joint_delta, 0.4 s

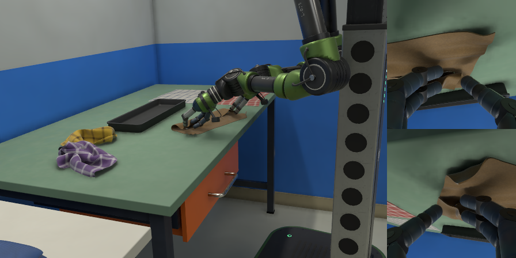R joints -56 -16 106 -63 -110 -34, 379 -102 832, 65 -17 -74, 1 98 -21, 23, tips 0 -20 145, 12 19 146, -12 19 147. L joints -22 -27 115 -58 -57 -58, 443 174 832, 66 -16 -74, 38 91 15, 23, tips 0 21 145, 12 -19 147, -12 -19 146. Torso joints 648. Base. Camera -250 1322 1204, 49 -82 -28, -87 -50 -5

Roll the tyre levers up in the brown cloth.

R494497507504492496502t500499500i500501500m500500500 L503494508505498491502t500501500i500499500m500499500 B500500500
